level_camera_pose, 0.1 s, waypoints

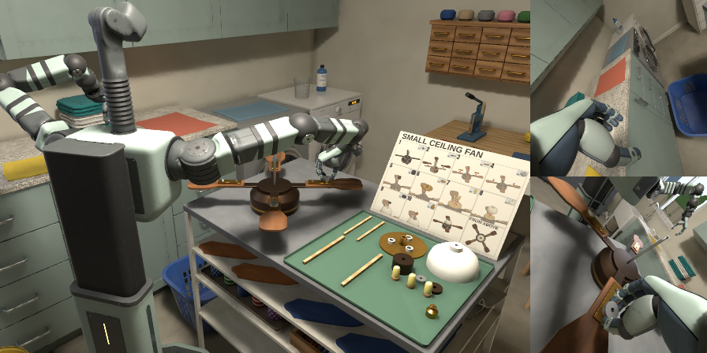R 210 591 1276, 1 100 0, -99 1 13, 20, tips 12 20 104, 18 54 106, 3 52 106, -11 47 103. L -592 430 1466, 0 100 0, -12 0 -99, 48, tips 13 -9 104, 17 -70 106, 4 -70 105, -10 -71 103. Base. Camera 712, -1 42 91, 100 1 0
R552648569501600500401501513020t500500500i500500500m500500500r500500500 L352607616500600500488500401048t500500500i500500500m500500500r500500500 B500500500

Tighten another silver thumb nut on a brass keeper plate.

R552648569501600500445500584006t501507499i499493498m500496499 L352607616501600500489500401048t500501500i501500499m500499501
